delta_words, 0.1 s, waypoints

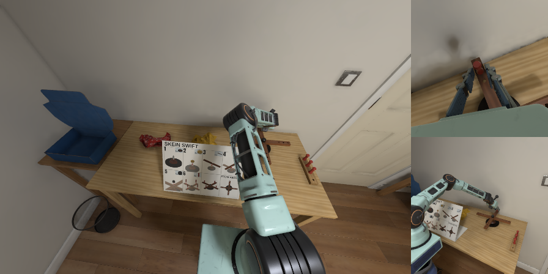R 408 679 752, 19 74 65, 96 -1 -27, 34. Base. Camera 779, 0 73 69, 100 0 0

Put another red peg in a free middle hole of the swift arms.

R left 1 up 8 near 3 B500500500
